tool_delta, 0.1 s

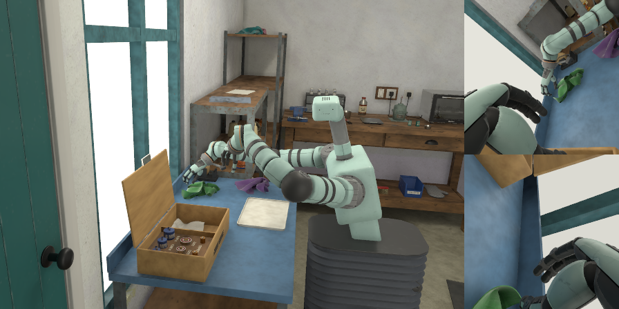R -177 667 1785, -39 91 11, -66 -19 -73, 28, tips 13 20 104, 18 60 105, 3 61 105. L 4 477 1449, -9 98 19, 42 21 -88, 48, tips 12 -9 104, 18 -69 105, 3 -70 105. Base. Camera 758, 1 28 96, 100 -3 0

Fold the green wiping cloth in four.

R499504513497495497494t500507499i500496499m500498500 L500500500500500500501t500499500i500500500m500500500 B500500500
